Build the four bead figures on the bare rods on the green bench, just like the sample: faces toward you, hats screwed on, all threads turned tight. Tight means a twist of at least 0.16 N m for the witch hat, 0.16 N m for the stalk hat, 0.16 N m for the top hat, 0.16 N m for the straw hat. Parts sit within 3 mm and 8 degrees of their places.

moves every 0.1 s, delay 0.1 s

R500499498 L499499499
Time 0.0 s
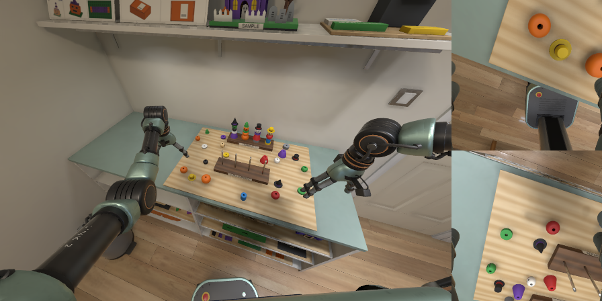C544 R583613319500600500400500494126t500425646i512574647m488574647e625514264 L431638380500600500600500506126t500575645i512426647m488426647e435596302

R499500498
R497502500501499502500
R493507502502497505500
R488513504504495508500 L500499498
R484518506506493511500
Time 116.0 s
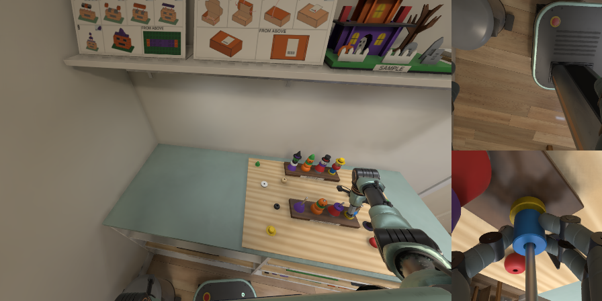C544 R653685330521595477575500566020t500482645i512519646m488518646e607607275 L436702248500600500600500505126t500575645i512426647m488426647e437609176

hold
hold
R499498500t500511496i500490497m500490497
Rt500504499i500497499m500497499
R498497500t500499500i500501500m500501500
R499495499t500498500i500502500m500502500
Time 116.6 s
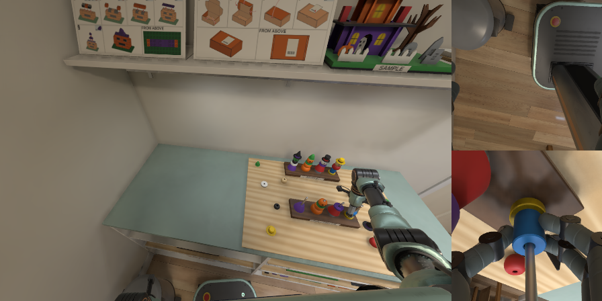C544 R653685331521595477575500567021t500481645i512519646m488519646e607607275 L436702248500600500600500505126t500575645i512426647m488426647e437609176

R499485499t500497500i500503500m500503500
R501477496500501501500t500496500i500504500m500503500
R510478482504505503500t500488500i500512500m500512500
R518485467507508506500t500481500i500519500m500519500
R524495457509510507500m500516500
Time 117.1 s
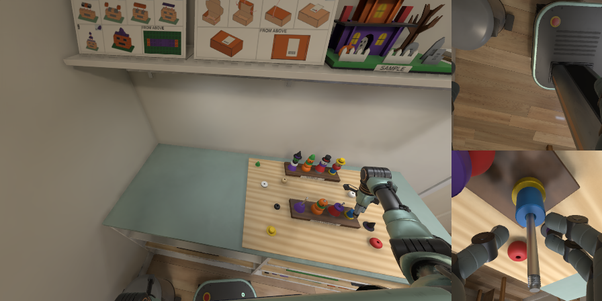C544 R656677326517596480578500563040t500471645i512528646m488528647e613605268 L436702248500600500600500505126t500575645i512426647m488426647e438609176

R525505455511511508500t500490500i500510500
R524512455512511508500
R522515458511510507500
R516516469508508505500
R510516481505505503500
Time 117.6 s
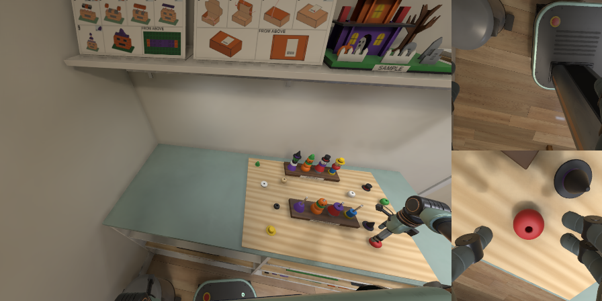C544 R668682304502600496588500548065t500458645i512541646m488541647e629590246 L435702248500600500600500505126t500575645i512426647m488426647e437609177

R504511491503503501500
R501504497501501500500
hold
hold
R498509500t500504500i500496500m500496500
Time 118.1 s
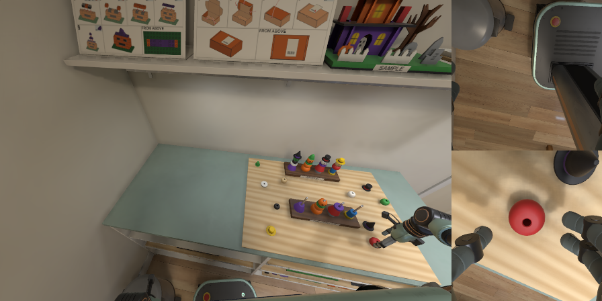C544 R670686301500600500590500544065t500458645i512541646m488541647e629590244 L435702248500600500600500505126t500575645i512426647m488426647e437609177

R498519500t500512500i500488500m500488500
R498520500t500512500i500488500m500488500
R499515500t500512500i500488500m500488500
R499508500t500503500i500498500m500497500
R499503500t500511497i500492498m500491498
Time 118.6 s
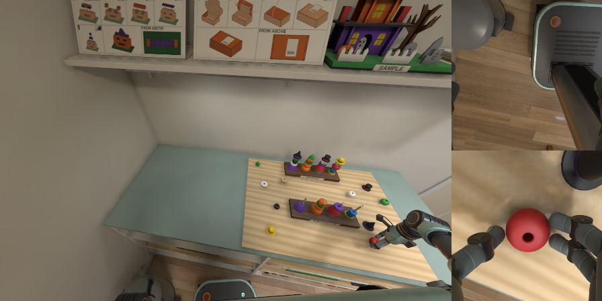C544 R670695301500600500590500544039t500472646i512528646m488528647e625597247 L435702248500600500600500505126t500575645i512426647m488426647e437609176

Rt500502500i500499500m500498500
Rt500510498i500493499m500491498
Rt500518494i500487497m500485496
Rt500522492i500483495m500481494
Rt500520493i500486496m500483495
Rt500519494
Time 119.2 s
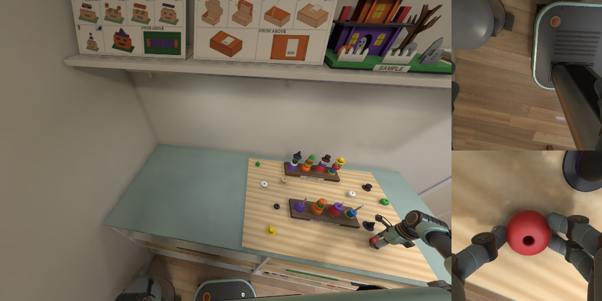C544 R670695301500600500590500545035t500474645i512525646m488527647e624598248 L436702248500600500600500505126t500575645i512426647m488426647e437609177

R499497499t500517495i500487497m500484496
R500486499i500488497m500485496
R500472500t500516495
R499458502500499500500t500515495i500489497m500486496
R496451505500496500500m500487496
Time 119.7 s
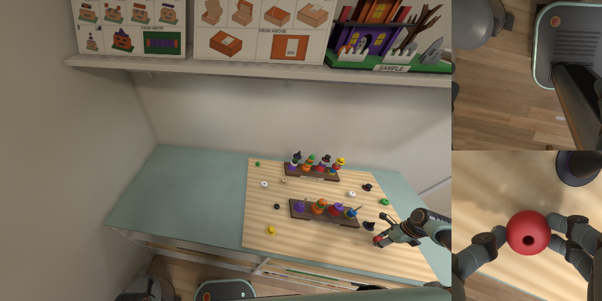C544 R670687301500600500590500545034t500474645i512525646m488526647e627593245 L435702248500600500600500505126t500575645i512426647m488426647e437609176

R489452515500491500500i500490498m500487497
R483457525500487501500t500514496
R480463533500485501500
R478468537500484501500
R477472539500484500500t500513496m500488497
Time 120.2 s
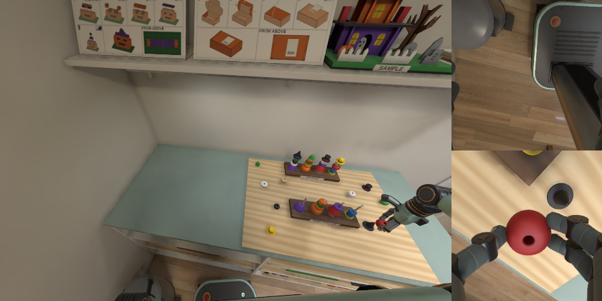C544 R663665313500600500578500562035t500474645i512525646m488526647e636570247 L436702248500600500600500505126t500575645i512426647m488426647e437609177

R478475537500485500500i500491497
R481483532500488500500
R485493524500492500500
R491498514500496500500
hold
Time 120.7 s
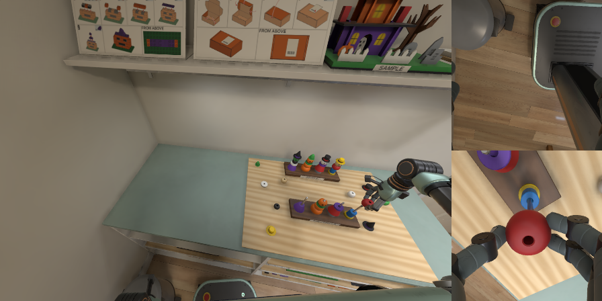C544 R653656330500600500563500578035t500474645i512525646m488526647e630586254 L436702248500600500600500505126t500575645i512426647m488426647e437609176

hold
hold
hold
hold
R499503499
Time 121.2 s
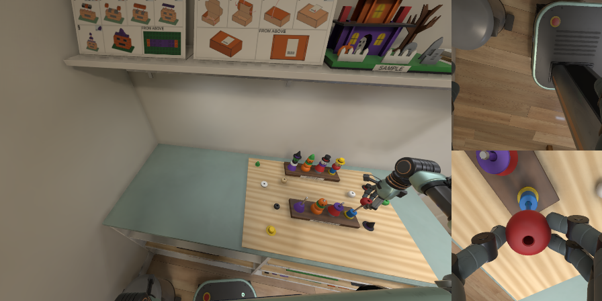C544 R653656330500600500562500578035t500474645i512525646m488526647e629587255 L436702248500600500600500505126t500575645i512426647m488426647e437609177

R499506499
R499508499
R500507500
R500508500
R499510499
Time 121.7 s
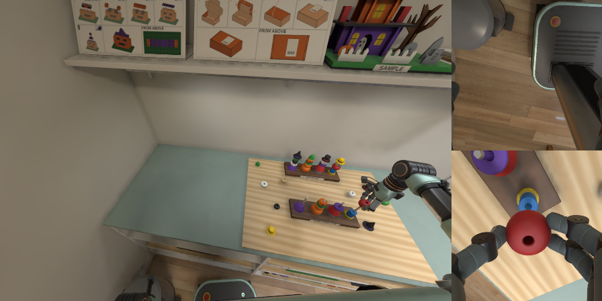C544 R653660330500600500562500578035t500474645i512525646m488526647e628590256 L436702248500600500600500505126t500575645i512426647m488426647e437609176

R499516499
R499523499
R499526500
R499525500
R499520499
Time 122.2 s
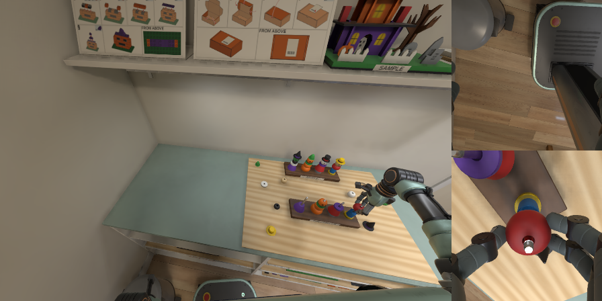C544 R653672330499600500563500578035t500474645i512525646m488526647e624596258 L436702248500600500600500505126t500575645i512426647m488426647e437609176

R499511499
hold
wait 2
R499499499
Rt500510497i500493498m500490497
R499498499t500504499i500497499m500497499
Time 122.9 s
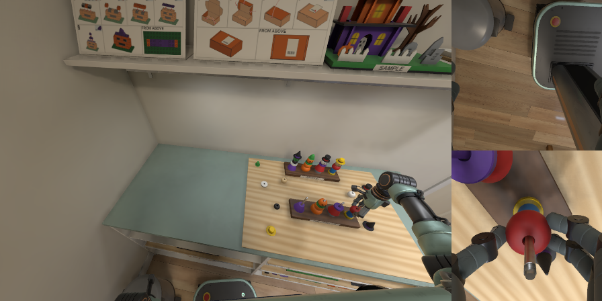C544 R653677330500600500562500578035t500474645i512525646m488526647e621600260 L436702248500600500600500505126t500575645i512426647m488426647e437609176

Rt500499500i500501500m500501500
R499497500t500498500i500502500m500502500
R499495500t500497500i500503500m500503500
R499483499t500496500i500504500m500504500
R498469500500501500500t500491500i500509500m500508500
R494456504500507500500t500492500
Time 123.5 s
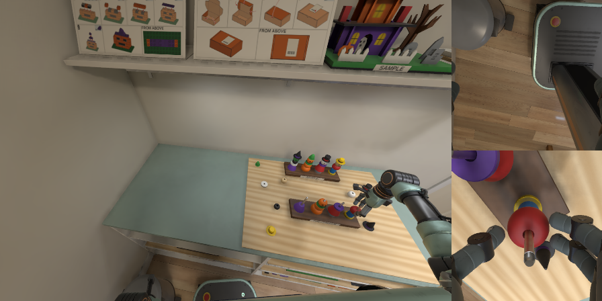C544 R653672330500600500563500578044t500469645i512530646m488531647e622598259 L436702248500600500600500505126t500575645i512426647m488426647e438609176

R486451510500516500500t500494500
R473462520500528500500
R462476530500538500500
R457487535500542500500
R455493537500543500500
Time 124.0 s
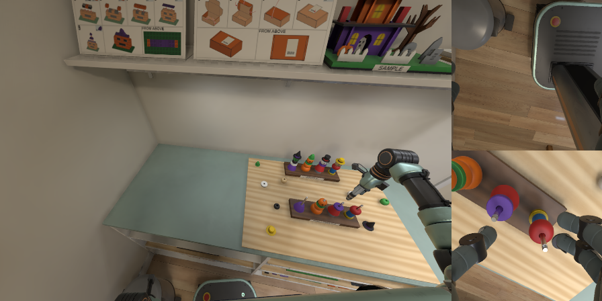C544 R641653341500600500591500541057t500462645i512536646m488537647e624595262 L435702248500600500600500505126t500575645i512426647m488426647e437609177

R455495537500543500500
R455495536500543500500
R455495535500543500500
R454495536500544500500
R455496536500543500500
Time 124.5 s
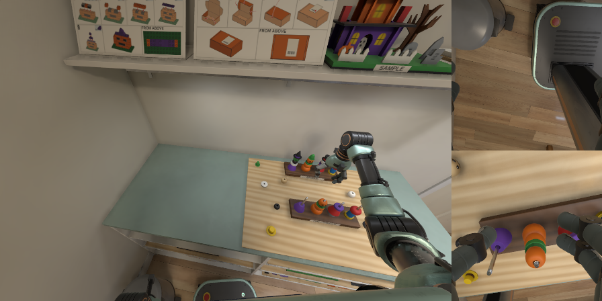C544 R616651361500600500592500462057t500462645i512536646m488537647e604605282 L436702248500600500600500505126t500575645i512426647m488426647e438609176

R455496536500543499500
R455495536500544499500
R456495535501543500500
R463495529501536500500
R473496520500526500500
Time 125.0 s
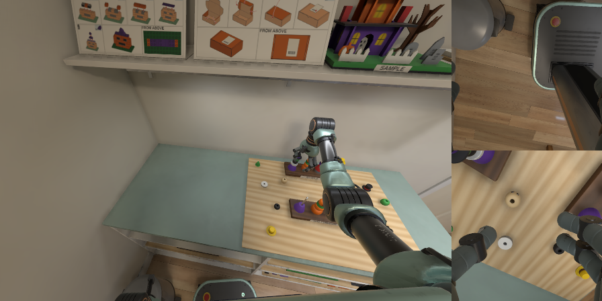C544 R593649380500600499537500407057t500462645i512536646m488537647e583602301 L436702248500600500600500505126t500575645i512426647m488426647e438609176

R486498510501514500500
R496499503501505500500
hold
hold
hold
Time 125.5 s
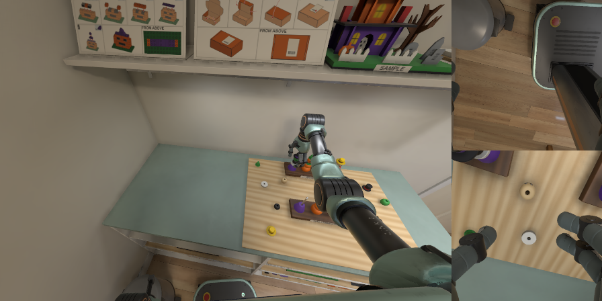C544 R587649384500600500520500402057t500462645i512536646m488537647e577598306 L436702248500600500600500505126t500575645i512426647m488426647e438609176

hold
hold
R500499498
hold
hold
hold
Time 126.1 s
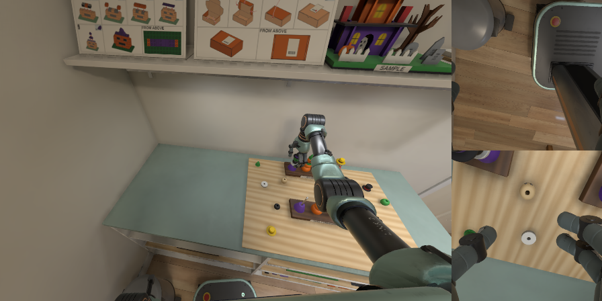C544 R588649384500600500520500402057t500462645i512536646m488537647e577598306 L436702248500600500600500505126t500575645i512426647m488426647e438609176

R500500499 L500501499
R500505499e499505501 L500506499e500507500
R500511499e499513501 L500512499e500514500
R499517499e499519501 L500518500e500520500
R499522499e499521500 L499523499e500522501
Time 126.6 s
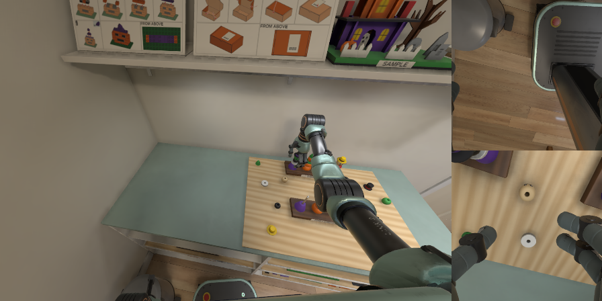C544 R588649384500600500520500402057t500462645i512536646m488537647e577597306 L436702248500600500600500505126t500575645i512426647m488426647e438608176

R500525499e499521500 L499525499e500523502
R500524498e499521500 L500525499e500523502
R499519499e499520501 L500520500e500521501
R499519499e499520501 L500520500e500521500
R500521499e499521501 L500521499e500522500
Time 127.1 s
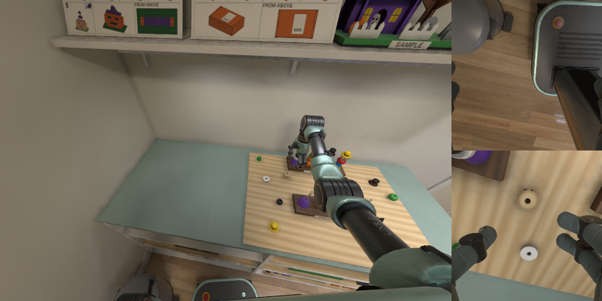C544 R588650384500600500520500402057t500462645i512536646m488537647e577597306 L436703248500600500600500505126t500575645i512426647m488426647e438608177

R500520498e500521500 L500520499e500522500
R500518499e500520500 L500519499e500520500
R500520499e499520501 L500521499e500521500
R500519499e499520501 L499520499e500521500
R499519499e499521501 L499520500e499521500
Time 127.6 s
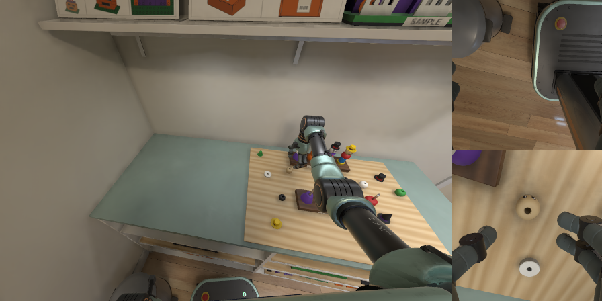C544 R588651384500600500520500402057t500462645i512536646m488537647e577597306 L436704248500600500600500505126t500575645i512426647m488426647e438608177

R499519499e499521500 L500520500e500521500
R500516499e500519501 L500517500e500520499
R500512499e500518501 L500512499e499517498
R500504499e500510501 L500505499
hold
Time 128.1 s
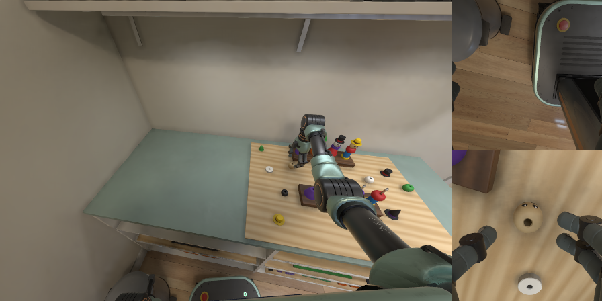C544 R588649384500600500520500402057t500462645i512536646m488537647e577597306 L436702248500600500600500505126t500575645i512426647m488426647e438608176

hold
hold
hold
R500510499500500499500t500502500i500498501m500497500
R500520499t500511500i500489501m500489500
R499521498t500512500i500488500m500488500
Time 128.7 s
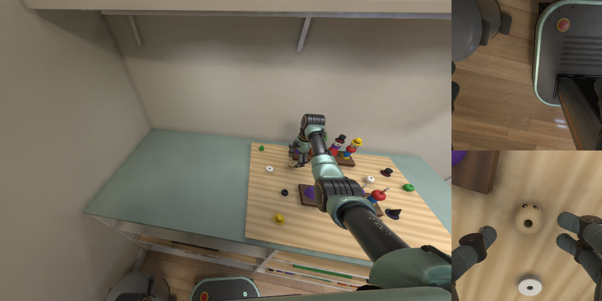C544 R588650384500600500520500402057t500462645i512536646m488536647e577598306 L436702248500600500600500505126t500575645i512426647m488426647e438609176

R499516499t500512500i500488500m500488500
R500509499t500503499i500497499m500497499
R500503499t500511497i500491498m500491498
R500500499t500502500i500498500m500498500
Rt500510497i500492498m500492498
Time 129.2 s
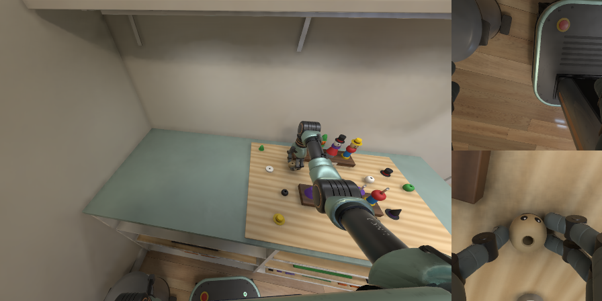C544 R588658384500600500520500402032t500475645i512524646m488524646e576599306 L436702248500600500600500505126t500575645i512426647m488426647e438609176

Rt500518493i500486495m500485495
Rt500522491i500483494m500482494
Rt500520492m500483494
hold
Rt500519493i500486496m500484495
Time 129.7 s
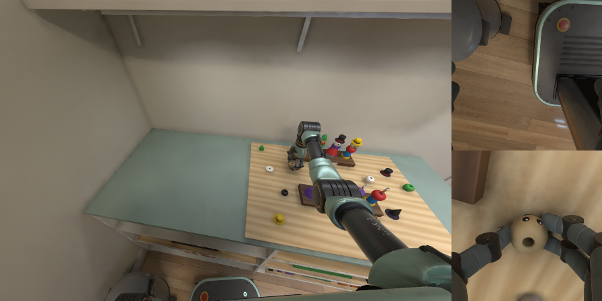C544 R588658384500600500520500402025t500479644i512521646m488521646e576599306 L436702248500600500600500505126t500575645i512426647m488426647e438609176

R500495499e500496500 L500496499e500496500
R500488499t500518493m500485495e500489500 L500488499e500489500
R500480499e500482500 L499481499e499482500
R500475499t500517494i500487496e500479500 L499476499e499478499
R500473499t500516494m500486496e500479500 L500475499e500478499
